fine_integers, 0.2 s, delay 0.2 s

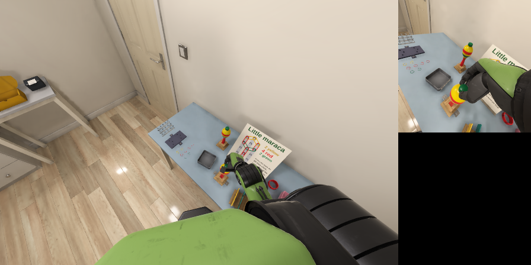R 334 -206 213, 6 22 -97, 87 -48 -5, 16, tips 13 31 124, 24 61 125, 6 63 124, -10 43 55. Base. Head -12 55. Camera 121 -15 863, 56 -12 -82, -21 -98 0
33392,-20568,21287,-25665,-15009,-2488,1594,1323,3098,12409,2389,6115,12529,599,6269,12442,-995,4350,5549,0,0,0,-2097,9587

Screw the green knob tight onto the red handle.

33434,-20316,21268,-25545,-15225,-2285,126,1780,4693,11914,2291,5423,12233,599,5456,12134,-994,4357,5549,0,-1,1,-2105,9588
